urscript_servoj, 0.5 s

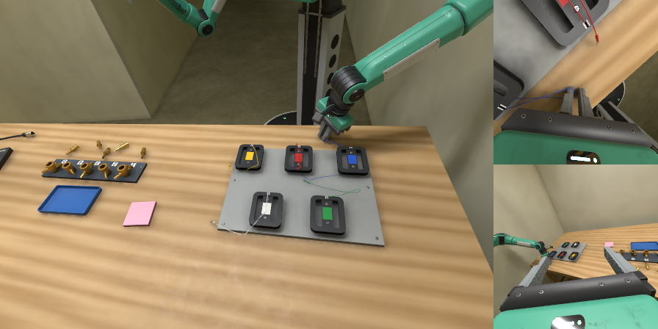R joints 25 29 7 114 -85 77 -26, 575 -231 405, 40 90 -16, 90 -42 -15, 110. L joints 42 75 -74 106 -97 57 -169, 444 409 16, 0 -25 -97, -27 -93 24, 10. Torso joints 716. Camera 1005 723 586, -40 -55 -74, -71 70 -13
servoj([0.4395, 0.5040, 0.1281, 1.9894, -1.4858, 1.3443, -0.4554]) # right
rq_move(0) # right
servoj([0.7260, 1.3030, -1.2863, 1.8453, -1.6924, 0.9866, -2.9433]) # left
rq_move(231) # left
set_torso([0.716])

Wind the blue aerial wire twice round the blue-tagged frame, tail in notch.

servoj([0.8231, 1.3139, -1.4043, 1.8250, -1.5865, 0.9371, -2.9925]) # left
rq_move(232) # left
